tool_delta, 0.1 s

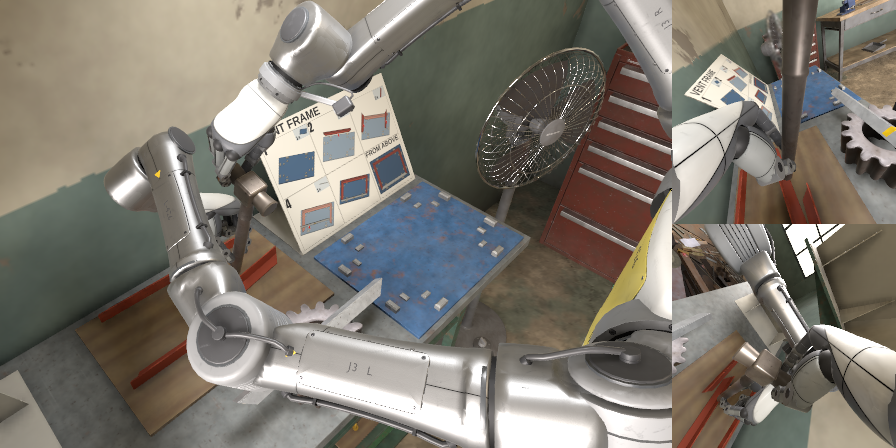R -152 454 606, -31 91 26, -66 0 -75, 13, tips 15 30 134, 17 70 135, 7 48 68, -11 47 60. L -182 658 636, 20 97 -17, -66 0 -75, 6, tips 16 -34 134, 17 -64 135, 7 -48 68, -11 -46 60. Base. Camera 834, 0 68 73, 100 0 0

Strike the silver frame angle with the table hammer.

R480498502500498501487t505540482i508461480m500500500r500499500 L500499500500500500494t504460480i508537479m500500500r500500500 B500500500
